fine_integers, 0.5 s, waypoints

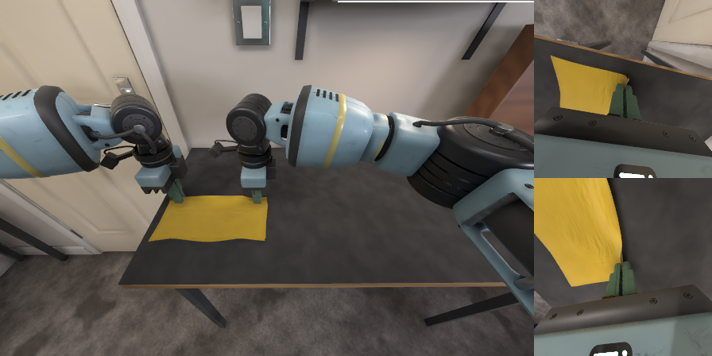R 525 24 16, 0 -1 -100, 100 -1 0, 2. L 527 225 16, 0 -1 -100, 100 1 0, 3. Base. Head 0 43. Camera 228 0 362, 73 0 -68, 0 -100 0
52457,2398,1649,22291,21971,-91,237,52690,22524,1647,22073,22194,-126,253,0,0,0,-9,7519

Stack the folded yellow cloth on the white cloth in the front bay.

52253,2384,2174,22289,21979,-91,0,52549,22562,2154,22082,22194,-113,0,-4,16,0,-12,7507
